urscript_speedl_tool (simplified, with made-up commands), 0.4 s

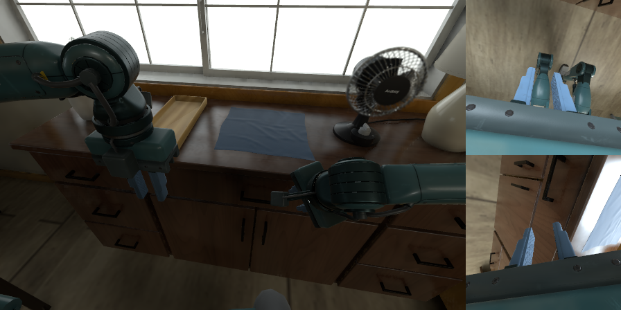R 152 374 305, -6 82 56, -36 -54 76, 30. L -142 272 238, 0 100 0, 99 0 -16, 27. Base. Camera 540, 0 63 78, 100 0 0

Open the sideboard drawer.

right: speedl(in_tool([0.108, 0.012, 0.110, -0.28, -0.26, 0.62]), a=5)
right: rq_move(185)
left: speedl(in_tool([0.000, 0.000, 0.000, 0.00, 0.00, 0.00]), a=5)
left: rq_move(193)
set_base([0.000, 0.000, 0.000])
